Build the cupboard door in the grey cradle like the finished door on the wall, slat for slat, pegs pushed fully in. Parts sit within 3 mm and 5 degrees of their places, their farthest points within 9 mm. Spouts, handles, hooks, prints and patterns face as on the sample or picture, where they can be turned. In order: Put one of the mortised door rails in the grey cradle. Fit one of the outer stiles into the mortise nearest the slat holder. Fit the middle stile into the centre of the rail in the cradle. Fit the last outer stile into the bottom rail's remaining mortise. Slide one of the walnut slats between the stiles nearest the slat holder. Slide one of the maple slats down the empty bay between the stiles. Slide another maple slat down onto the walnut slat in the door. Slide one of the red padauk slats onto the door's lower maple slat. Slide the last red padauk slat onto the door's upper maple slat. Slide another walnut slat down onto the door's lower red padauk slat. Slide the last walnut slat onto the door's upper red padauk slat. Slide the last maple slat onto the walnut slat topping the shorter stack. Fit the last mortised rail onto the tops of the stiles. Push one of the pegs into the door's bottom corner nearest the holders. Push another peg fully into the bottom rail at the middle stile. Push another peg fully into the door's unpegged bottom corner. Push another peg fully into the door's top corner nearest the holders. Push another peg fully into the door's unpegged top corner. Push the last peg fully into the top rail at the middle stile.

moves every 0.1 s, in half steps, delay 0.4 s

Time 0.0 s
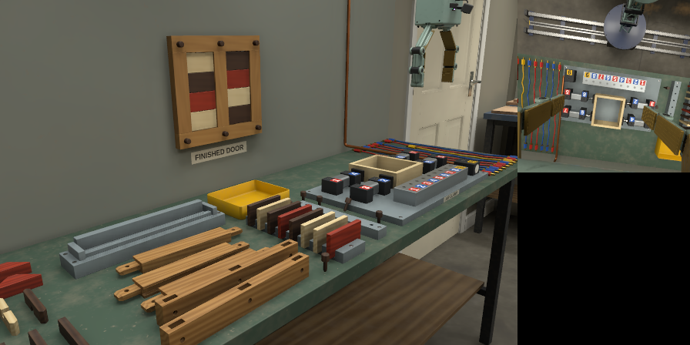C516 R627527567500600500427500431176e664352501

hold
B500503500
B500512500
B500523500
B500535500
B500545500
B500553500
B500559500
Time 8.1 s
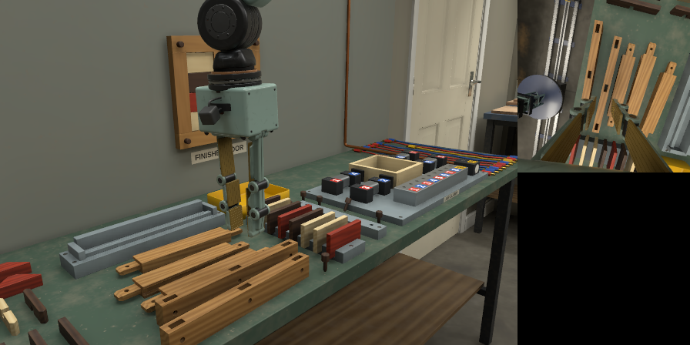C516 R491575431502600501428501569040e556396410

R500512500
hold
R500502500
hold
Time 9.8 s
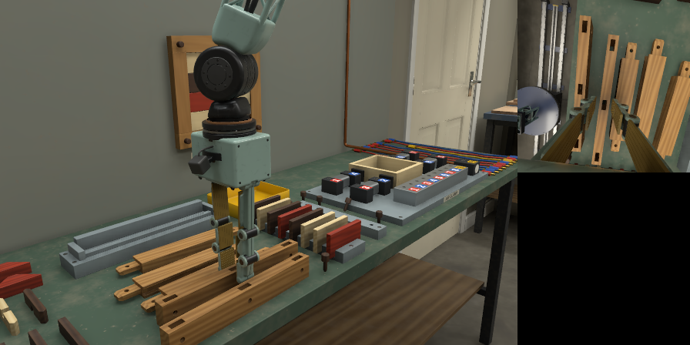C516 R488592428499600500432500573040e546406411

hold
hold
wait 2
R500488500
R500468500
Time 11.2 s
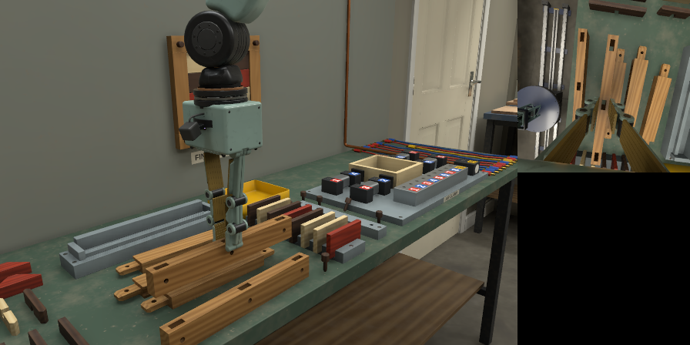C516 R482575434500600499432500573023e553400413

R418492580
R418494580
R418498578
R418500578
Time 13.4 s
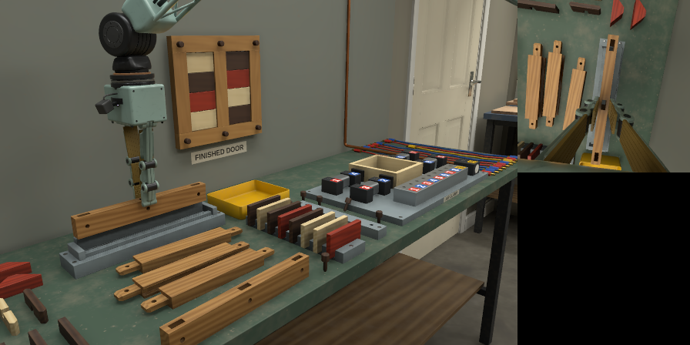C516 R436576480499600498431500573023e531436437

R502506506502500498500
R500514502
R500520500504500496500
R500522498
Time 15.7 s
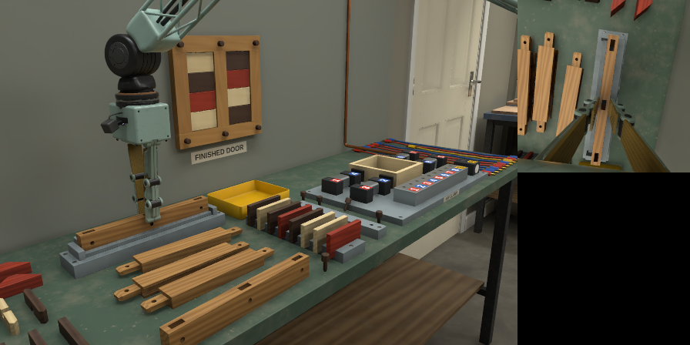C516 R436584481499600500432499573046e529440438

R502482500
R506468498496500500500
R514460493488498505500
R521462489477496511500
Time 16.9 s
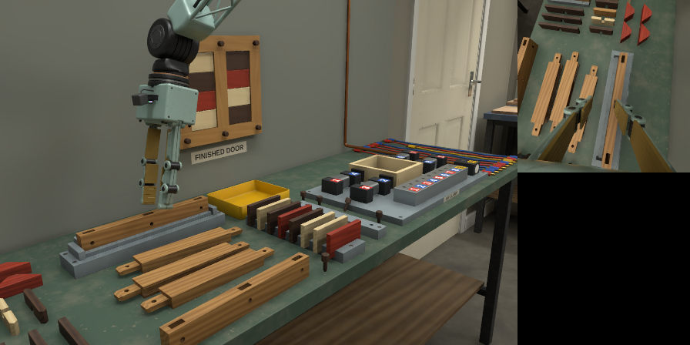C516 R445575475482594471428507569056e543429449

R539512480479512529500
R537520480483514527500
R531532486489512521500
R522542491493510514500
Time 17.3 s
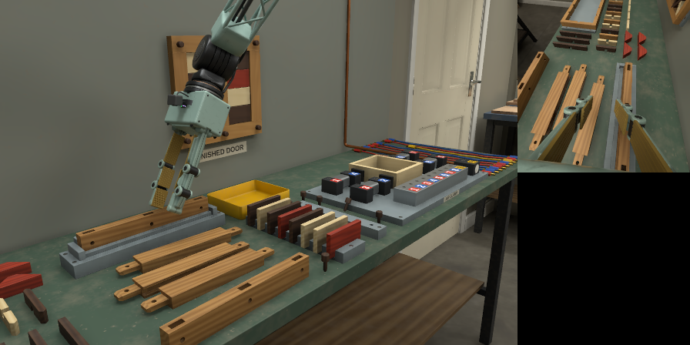C516 R453576471460580456430505571056e551425457

R514538495
R506528496
R502518498
R500512498500500500500
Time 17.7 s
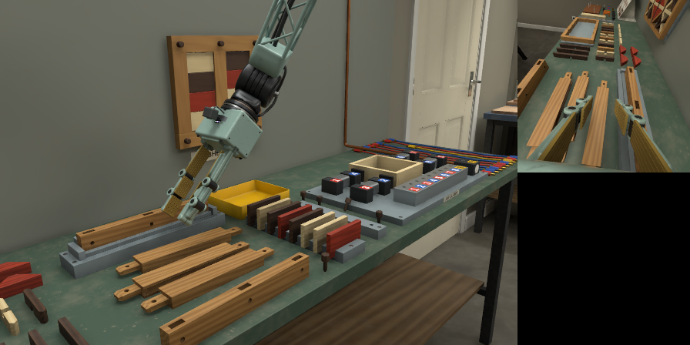C516 R458582468446571455436500577056e556425463

R500504500
hold
hold
R500504498
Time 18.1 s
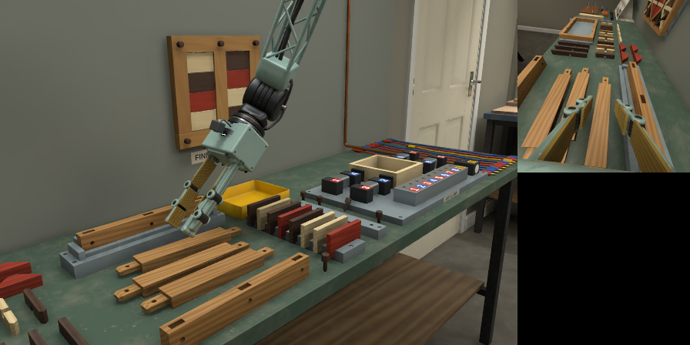C516 R459587467445571455436500577056e554428464

R500520496
R500538494
R500544496
R500540498
R500530500
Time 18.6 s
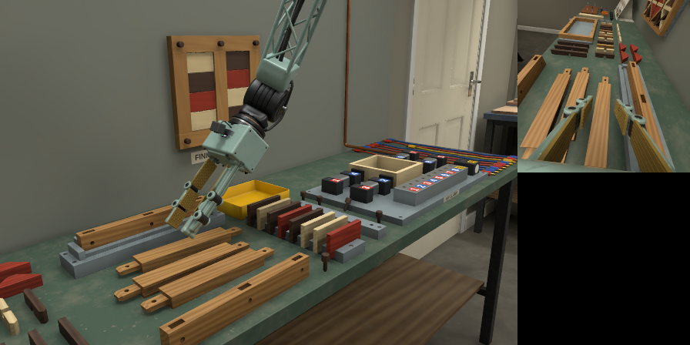C516 R459588467446571455436500577056e554429465

R500518500
R502508500
hold
hold
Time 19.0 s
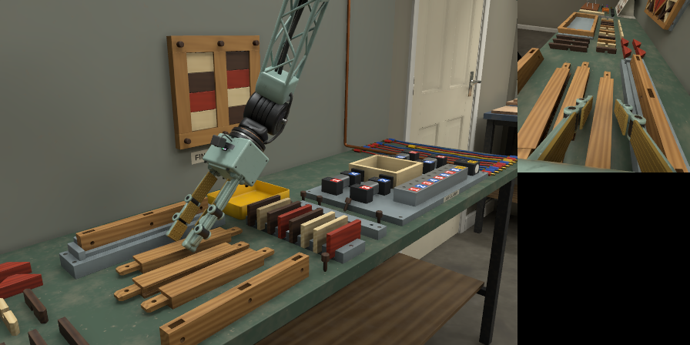C516 R459596466446571455436500577056e551435467

hold
R500500500500498498478
hold
R498500500500500500500
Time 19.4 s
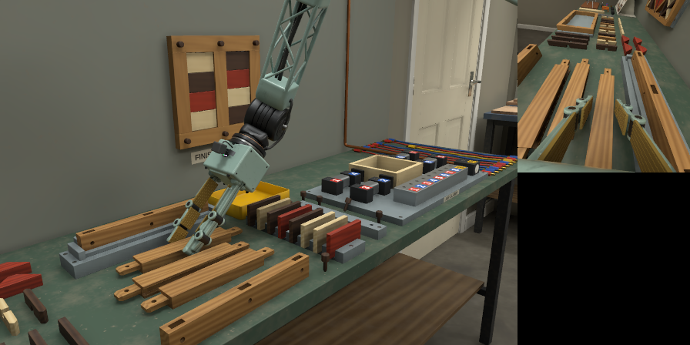C516 R459598467445571455436500577056e550436467

hold
hold
hold
R500488500
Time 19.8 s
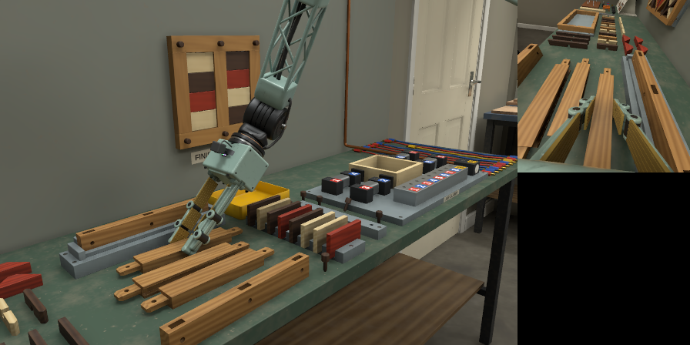C516 R459598467446571455436500577043e550436467

R500468500
R500438502502498500500
R502412506508496500500
R504404508516492503500
R503412514526488505500
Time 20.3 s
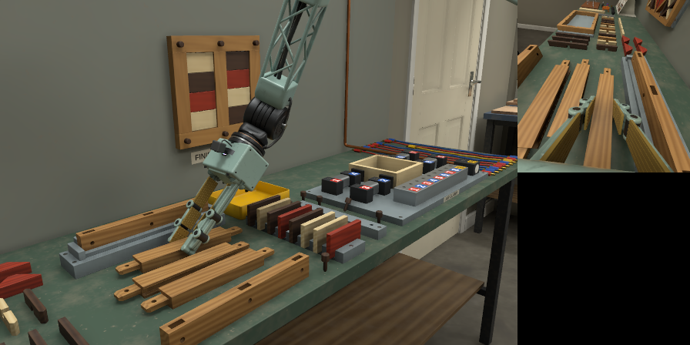C516 R459595466446571455436500577043e551434466

R501432518532484508500
R501450520534482508500
R501464522534484508500
R503472522534484506500
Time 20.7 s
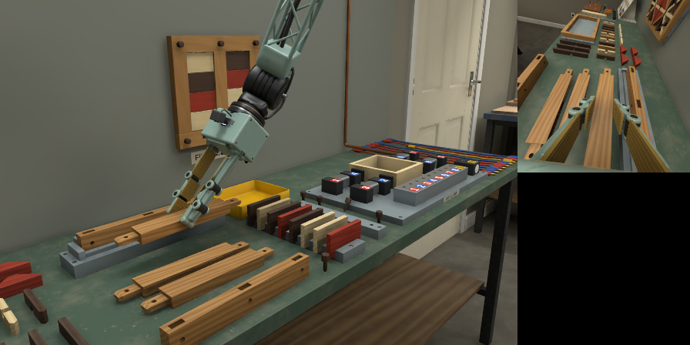C516 R460577468446574460432490573043e559418458

R503474520534482504500
R501476520534482504500
R503478520534482504500
R505476520534482504500
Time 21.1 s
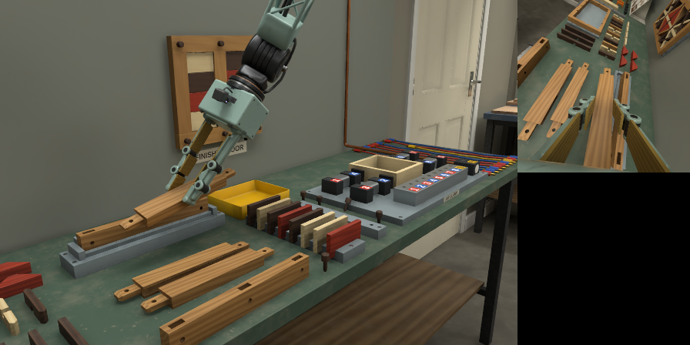C516 R460568473446580472425469559043e564409451

R505474520534482502500
R501474520534482500500
R501474518534482500500
R503476520534482500500
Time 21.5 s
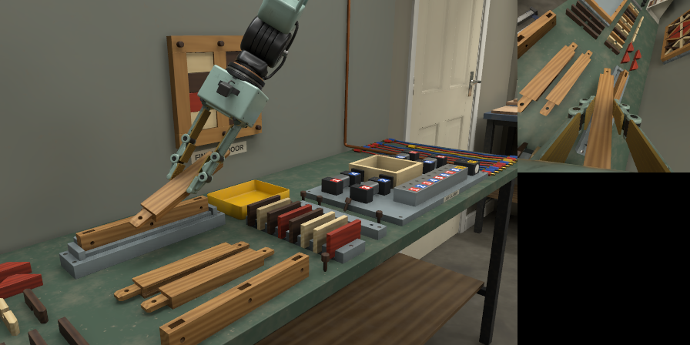C516 R461563477446583485419455538043e567402445

R505476520534482500500
R503476520534482498500
R503476520534482498500
R503476520534482496500
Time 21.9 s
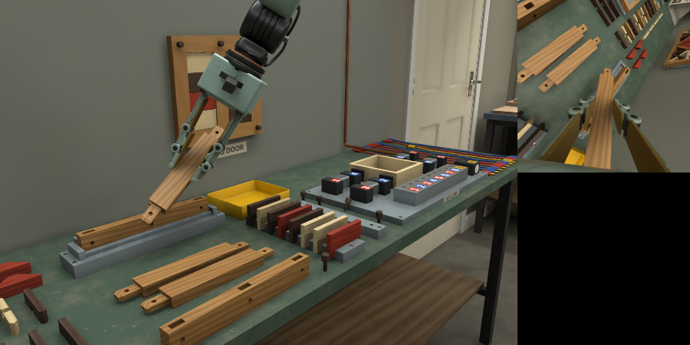C516 R461558482447585499416448514043e570397439

R505474520534482496500
R503476520534482496500
R503476520534482494500
R503474520532482494500
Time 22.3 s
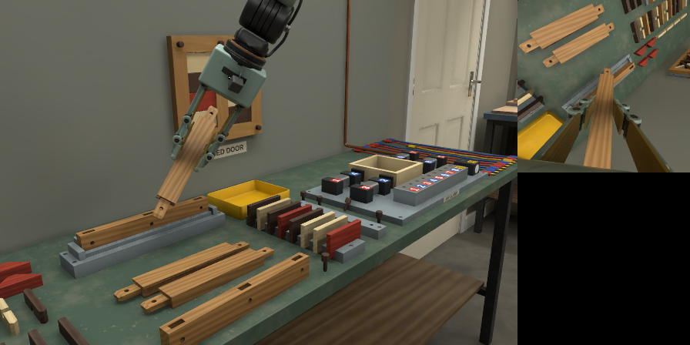C516 R462553486448584512415449489043e572393433

R503476520532482492500
R503476520532482492500
R505476520535482490500
R503474522535482490500
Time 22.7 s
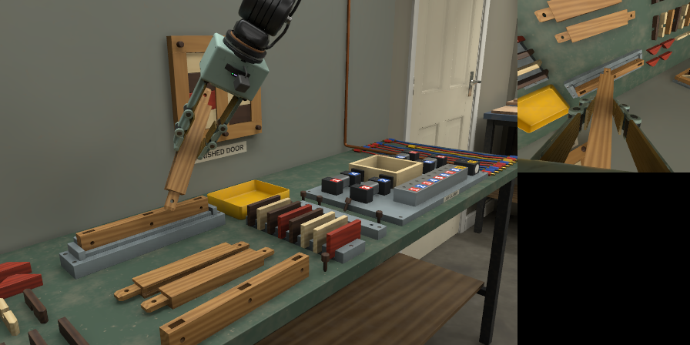C516 R462547491449582525416458465043e573390429

R507484520533484488500
R503482520533484488500
R501488520531486490500
R503502516527488489500
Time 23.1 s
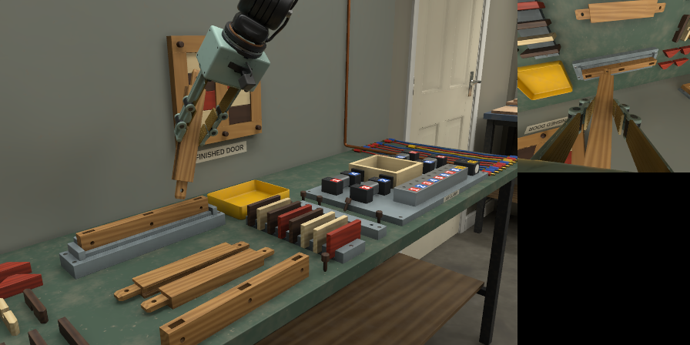C516 R463542495449578537420474445043e574388425

R501512512520492493500
R500520508512496497500
R500520502506498496500
R500516500
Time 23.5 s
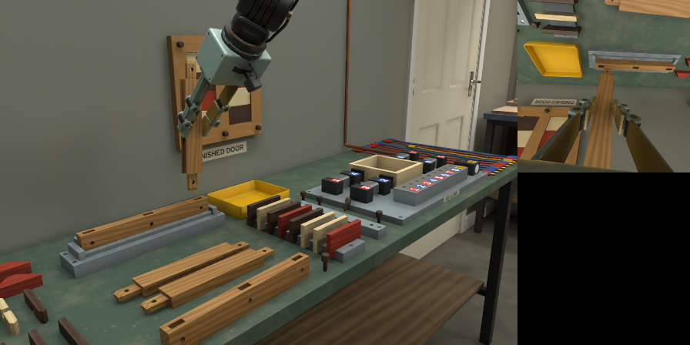C516 R464541500451572549426496432043e572388423

R502508498
hold
R500500500
hold
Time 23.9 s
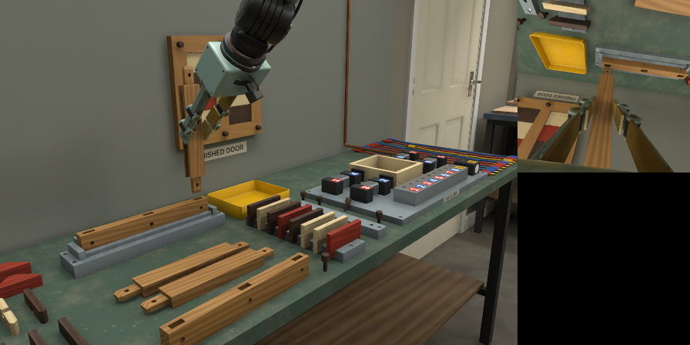C516 R464544500452571551427501431043e569391424

hold
hold
R502506500502500502500
R502512502
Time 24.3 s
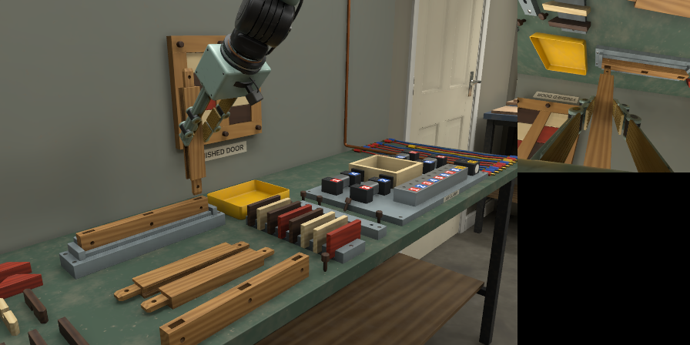C516 R464545500452571551427501431043e569391424

R500516502
R500516500
R500518500
R500518500
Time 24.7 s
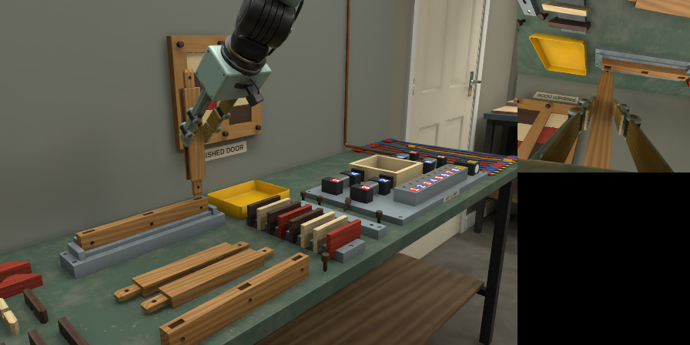C516 R464546501451570552427500431043e568392424

R500516500
hold
R500508500
R500502500
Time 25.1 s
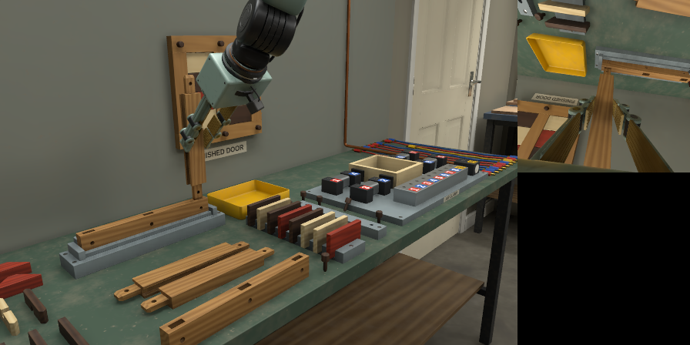C516 R464549501451570552427500431043e566393425

R500500500
hold
hold
R502502500500500500511
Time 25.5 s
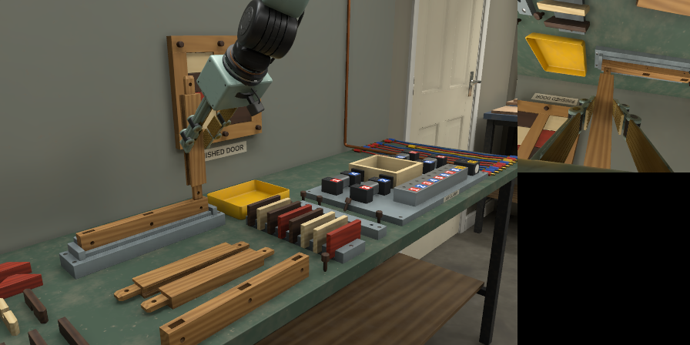C516 R464549501451570552427500431043e566394425

hold
hold
hold
hold
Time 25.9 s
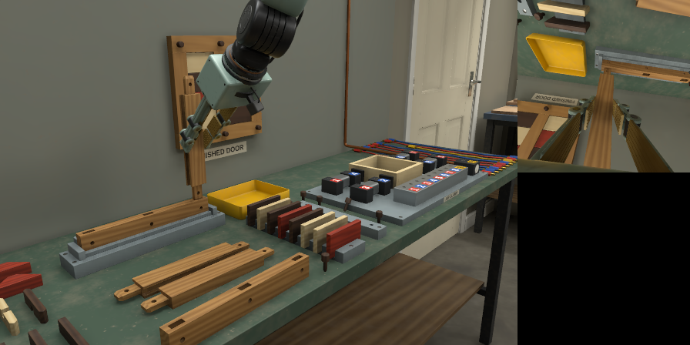C516 R464549501451570552427500431043e566394425

hold
R498490502
R498472502
R498450502
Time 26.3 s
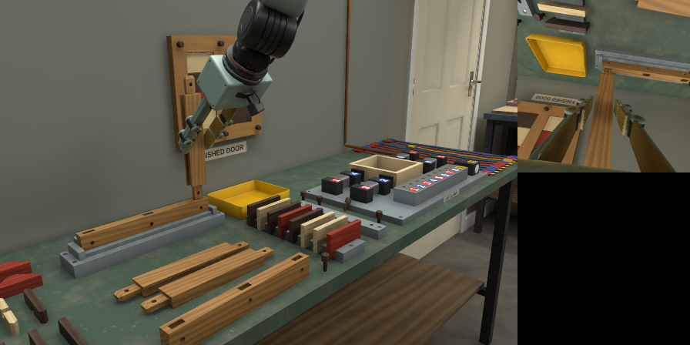C516 R464549501451570552427500431054e566394425

R496430504
R494418506498500500500
R496416506
R494420506
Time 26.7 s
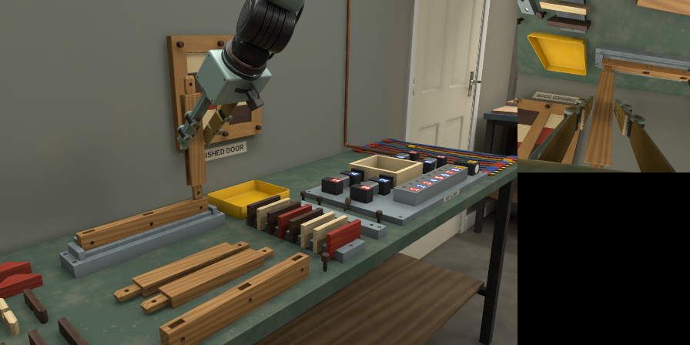C516 R464544501451570552427501431054e569391424

R494428506
R496438506
R498450504
R498464502
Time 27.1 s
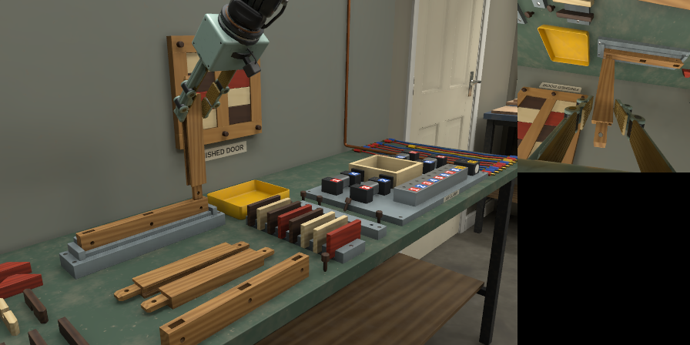C516 R463526502451571551427500431054e578384420

R496478502
R498484502
R498490502
R500494502
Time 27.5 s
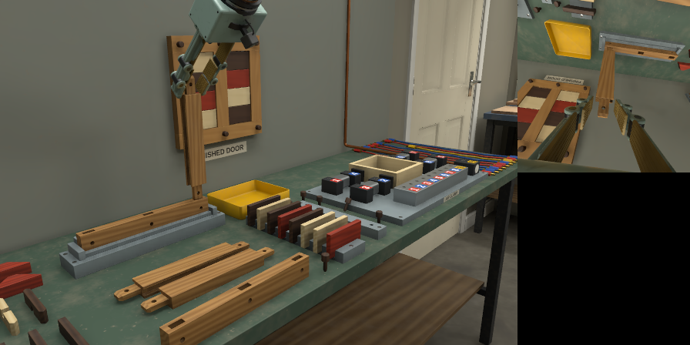C516 R462516503452571551427500431054e583380417

hold
hold
hold
R500500500500500500460
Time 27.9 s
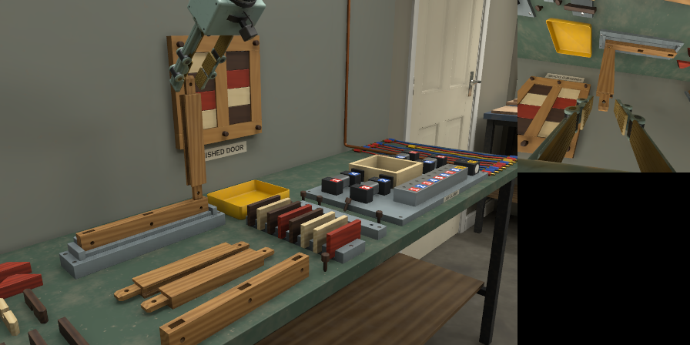C516 R462513503452571552427500432054e584380417

hold
hold
hold
hold
hold
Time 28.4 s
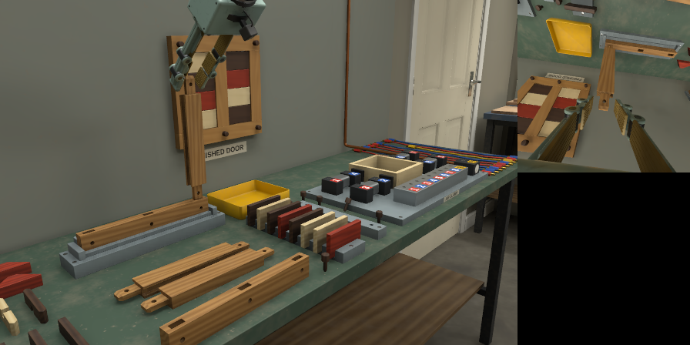C516 R462513503452571552427500432050e584380417

R500502500
R498510500
R498520502
R498528502
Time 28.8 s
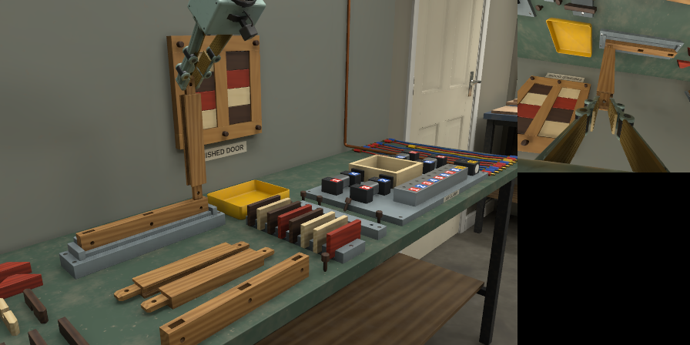C516 R462513503452571552427500432023e584380417

R500534502
R500534500
R500534500
R500534500
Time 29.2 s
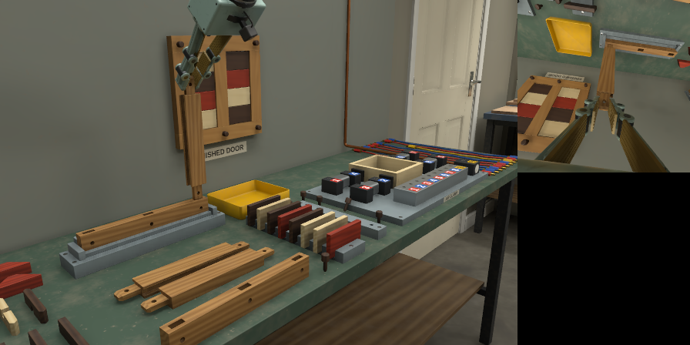C516 R462514503451570552427500432023e583380417

R500534500
R502534500
R500536500
R500536500
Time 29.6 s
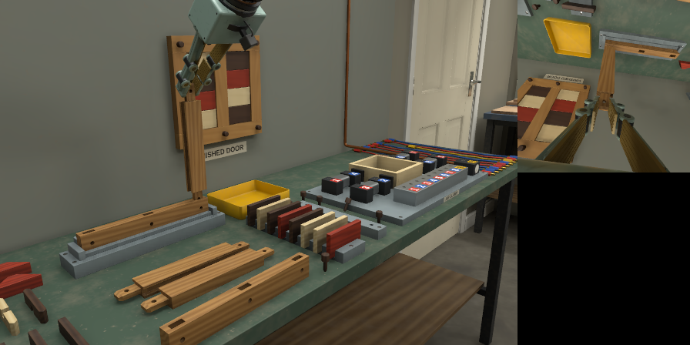C516 R462518503451570552427500432023e581382418

R500534500
R500532500
R500528500
R500524500
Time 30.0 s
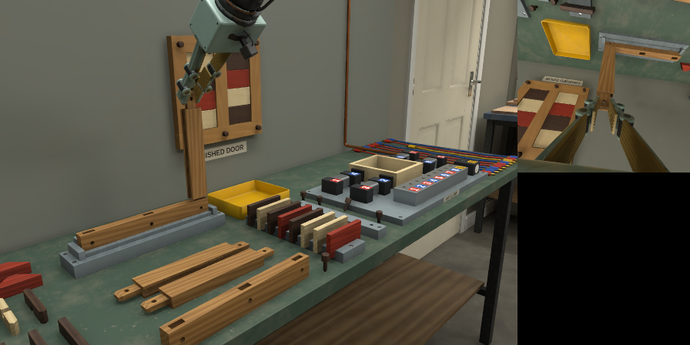C516 R462523503451570552427500432023e579383419

hold
hold
R500516500
R500510500
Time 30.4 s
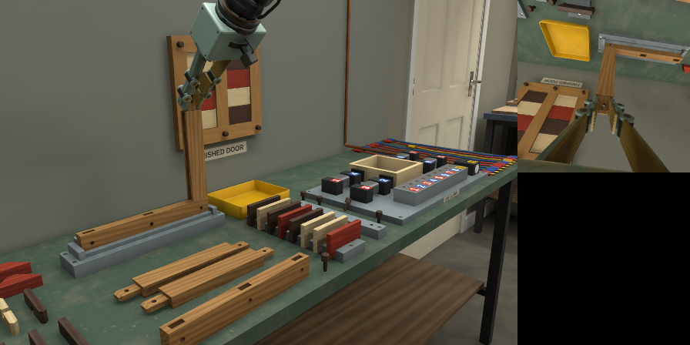C516 R462525503451569553427500432023e578384420

R500504500
R500500500
hold
hold
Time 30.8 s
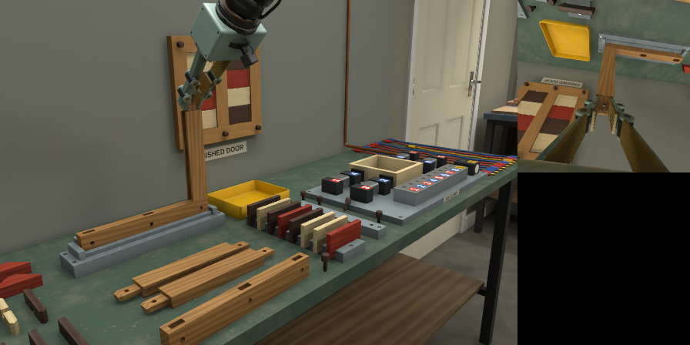C516 R462525503451570552427500432023e578384420

R500500500500500502526
hold
R498500500500500500500
hold
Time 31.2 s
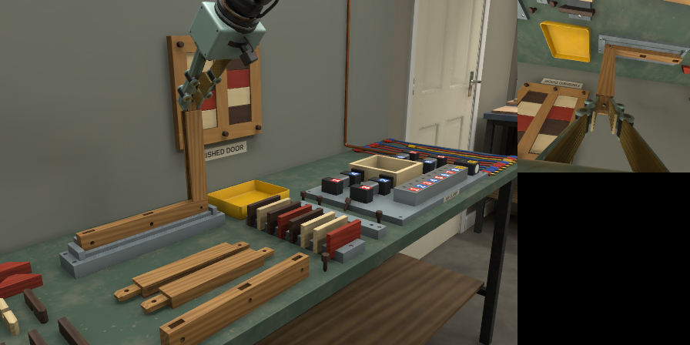C516 R462525503452571552427500432023e578384420

hold
hold
R502498498
R513490487
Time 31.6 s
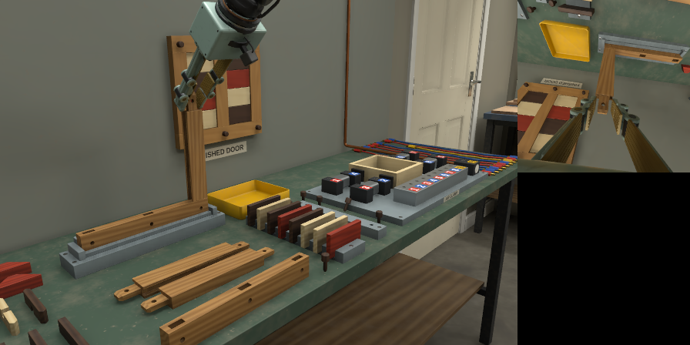C516 R462525503451570552427500432049e578384420

R527482471
R542474452498496498500
R547476440496490498500
R533498440494480496500
R513524447490470493500
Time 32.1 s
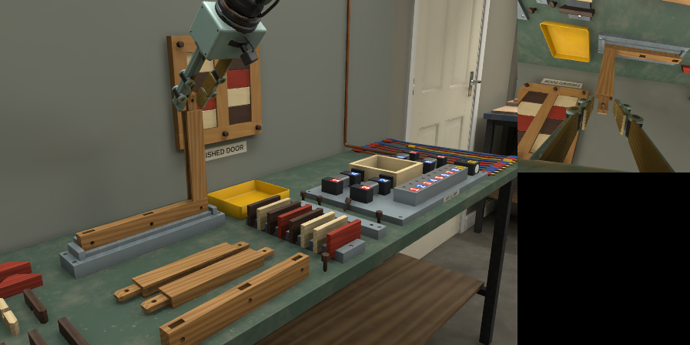C516 R463524501451570552427500432049e581382418

R500546456487466489500
R498546460485464487500
R494544462485464487500
R492548466485464487500
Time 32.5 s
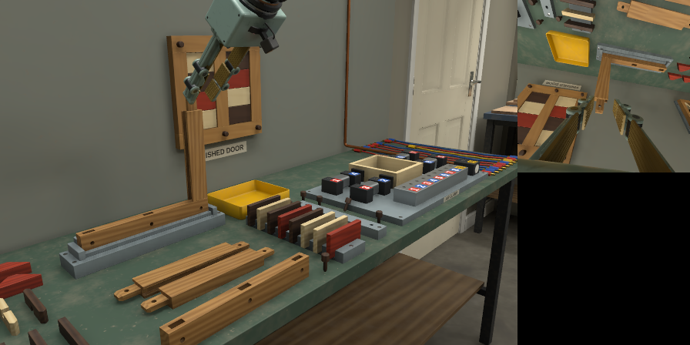C516 R471520490447572545434500424049e589376414

R494544466487464485500
R494542466489464483500
R494542466489466481500
R492540468491468482500
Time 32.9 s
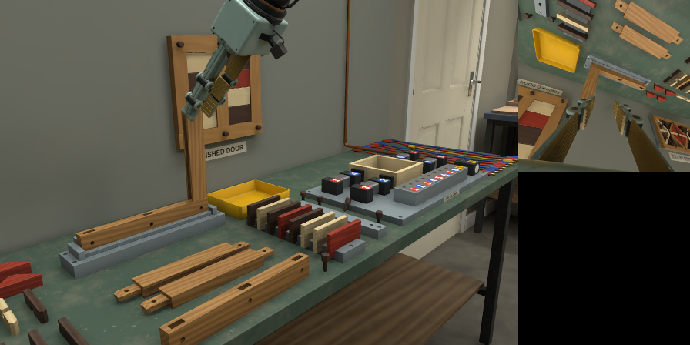C516 R470530481445580525455497411049e587379419

R494538470493468480500
R494536468495468480500
R494538470497468478500
R494538470497470478500
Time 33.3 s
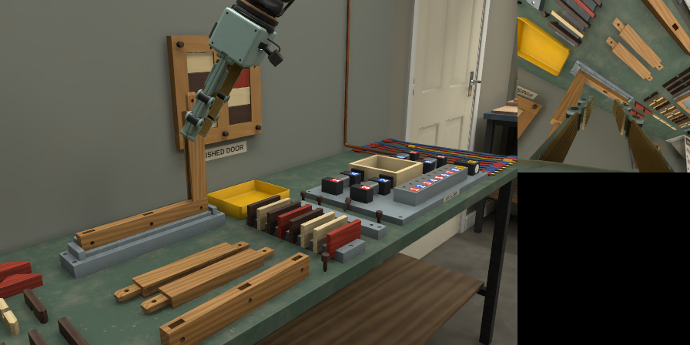C516 R468539474452587507478495403049e581384425

R494536470499472476500
R495534472503472474500
R495532474505472474500
R495534474505474474500
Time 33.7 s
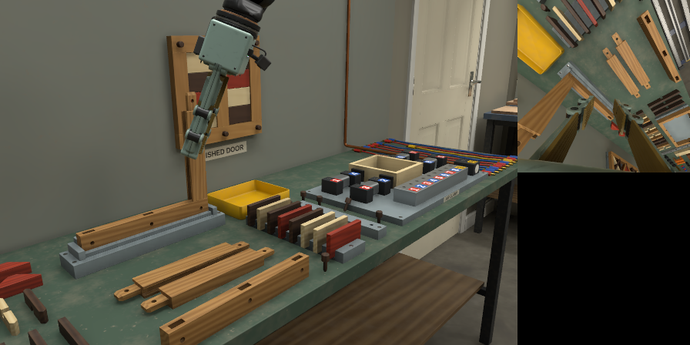C516 R467546467466594494500494400049e572391428

R495532474507474474500
R495532474511474475500
R495532474513476473500
R495530476513478473500
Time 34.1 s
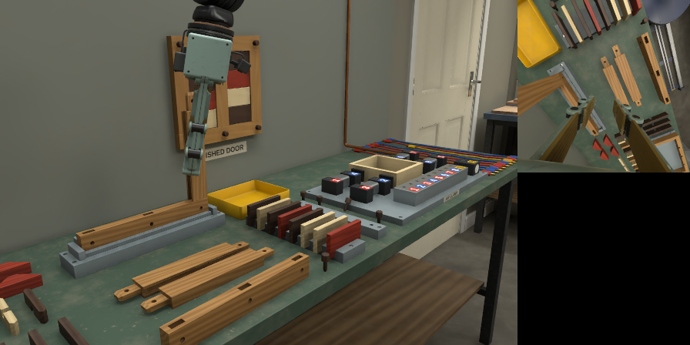C516 R466553462485599491520494402049e560399427

R493530476515478473500
R495530476515478473500
R495530476517480473500
R495530478519480473500
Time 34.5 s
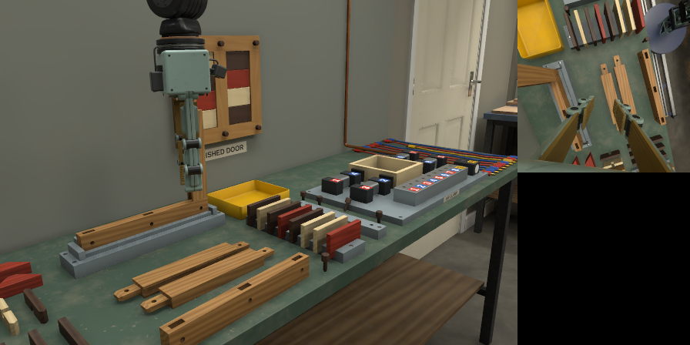C516 R465560456506600498536496407049e548408421

R495530476521480473500
R495532478521480473500
R497538478523482473500
R497542480523484475500
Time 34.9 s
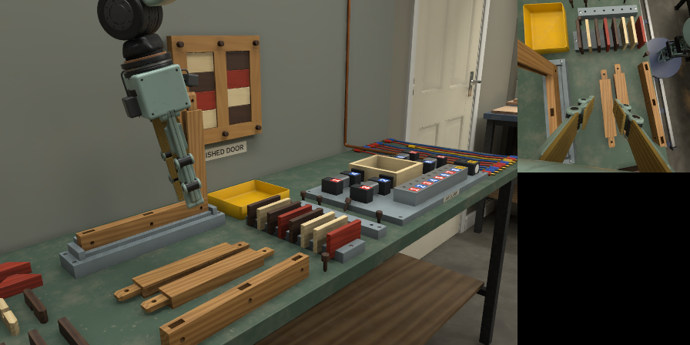C516 R464567451526596513551497414049e535419413

R497548482521484479500
R497550486517488483500
R499544490512492491500
R498534496506496496500
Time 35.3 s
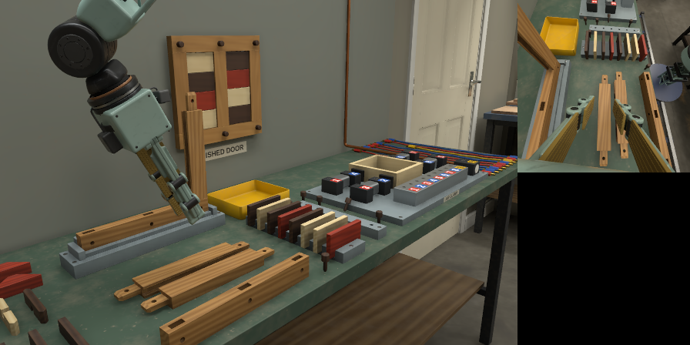C516 R463574446541586531562499421049e523432403

R502520498
R500512500
hold
R500502500
